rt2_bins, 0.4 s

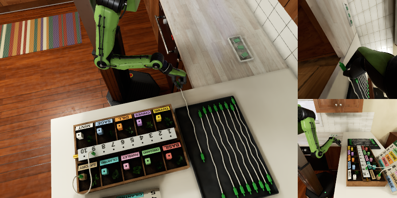R 416 -249 955, 31 -47 -83, 87 48 5, 0, tips 14 36 125, 16 53 126, 6 44 67, -10 42 59. Base. Camera 381 -816 1934, -12 42 -90, 98 22 -2

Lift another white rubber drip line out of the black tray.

0 111 166 101 134 121 139 255 128 128 128 128 128 128 128 128 128 128 128 128 128 128 128
